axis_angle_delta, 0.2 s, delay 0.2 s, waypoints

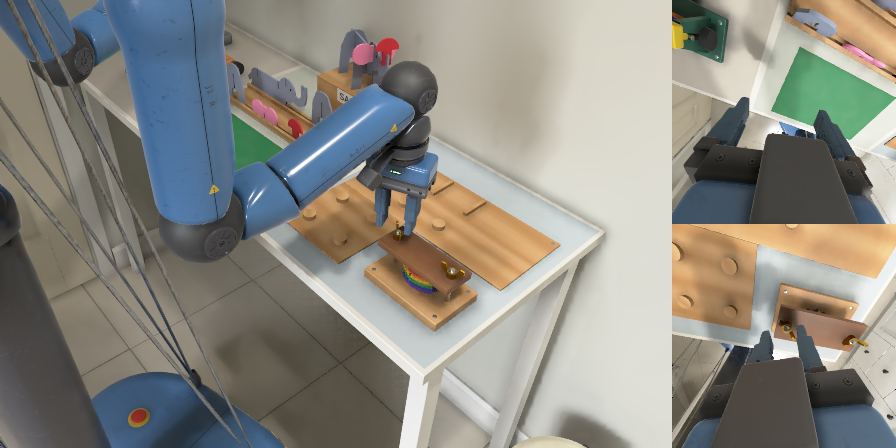R 363 -304 104, 1 0 -100, 18 -98 0, 36. L 506 308 140, 0 0 -100, 0 -100 0, 94. Base. Camera -284 -645 709, 62 44 -65, 59 -81 1

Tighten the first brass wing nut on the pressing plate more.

right position: -5.8 6.5 1.7; rotation: 0.28 0.55 0.79 0.2; gripper: 9.1
left position: 0.0 0.0 0.0
base: 0.0 0.0 0.0
